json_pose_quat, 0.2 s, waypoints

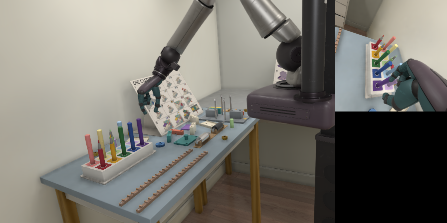R 480 321 183, 2 2 -100, 26 97 3, 16, tips 15 25 124, 15 69 125, 6 44 73, -10 40 65, -21 39 57. Base. Camera -356 853 420, 78 -58 -25, -61 -78 -11
{"arm": {"position": [0.480, 0.321, 0.183], "rotation": [0.009, 0.131, 0.991, 0.013], "gripper": 0.016, "thumb": [0.015, 0.025, 0.124], "index": [0.015, 0.069, 0.125], "middle": [0.006, 0.044, 0.073], "ring": [-0.010, 0.040, 0.065], "little": [-0.021, 0.039, 0.057]}, "base": [0.000, 0.000, 0.000]}

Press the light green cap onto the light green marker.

{"arm": {"position": [0.471, 0.255, 0.185], "rotation": [0.007, 0.130, 0.991, 0.012], "thumb": [0.015, 0.024, 0.124], "index": [0.016, 0.069, 0.125], "middle": [0.006, 0.044, 0.074], "ring": [-0.010, 0.041, 0.065], "little": [-0.021, 0.039, 0.059]}}
